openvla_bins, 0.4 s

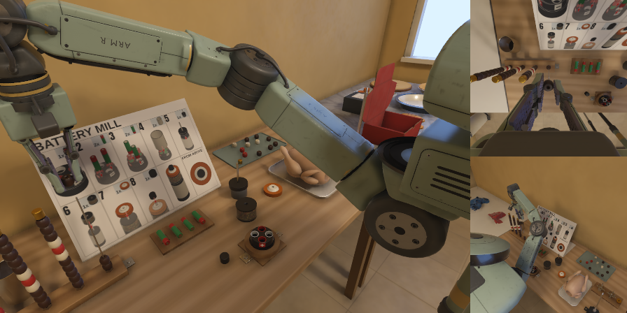R -293 31 452, -2 82 58, 75 -37 55, 18. Base. Camera 510, -5 -86 -50

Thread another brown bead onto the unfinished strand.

129 147 141 112 135 117 32 128 128 128
